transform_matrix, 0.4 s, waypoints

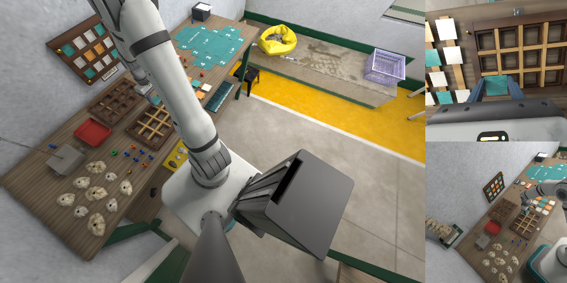R 507 -103 901, -8 -4 -100, -15 99 -2, 49. Base. Camera -39 104 1486, 26 -32 -91, -77 -63 0
matrix: -0.985 -0.152 -0.085 0.507 -0.150 0.988 -0.037 -0.103 0.089 -0.023 -0.996 0.901; gripper: 0.049
base: 0.000 0.000 0.000

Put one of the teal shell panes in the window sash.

matrix: -0.970 -0.172 -0.171 0.497 -0.163 0.985 -0.065 0.010 0.179 -0.036 -0.983 0.895; gripper: 0.043
